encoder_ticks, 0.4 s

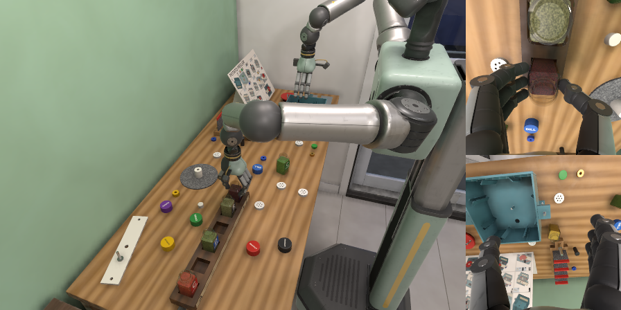R joints -19 128 23 131 -64 26 61, 400 -335 269, 1 0 -100, 0 100 0, 126, tips 0 -75 145, 23 74 147, 0 74 147, -23 74 147. L joints 102 31 -122 96 -64 8 -26, 543 193 83, -1 0 -100, 100 0 -1, 44, tips 0 31 145, 23 -29 146, 0 -30 147, -23 -29 146. Torso joints 788. Base. Camera 212 949 859, 32 -73 -60, -93 -36 -5
1835,3509,2314,3537,1316,2341,2746,126,0,-75,145,23,74,147,0,74,147,-23,74,147,3213,2402,662,3143,1320,2137,1753,44,0,31,145,23,-29,146,0,-30,147,-23,-29,146,788,0,0,2048

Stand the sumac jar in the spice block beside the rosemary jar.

1836,3508,2313,3538,1316,2341,2746,126,0,-75,145,23,74,147,0,74,147,-23,74,147,3244,2411,677,3163,1292,2158,1758,59,0,40,145,23,-36,146,0,-36,147,-23,-37,146,788,0,0,2048
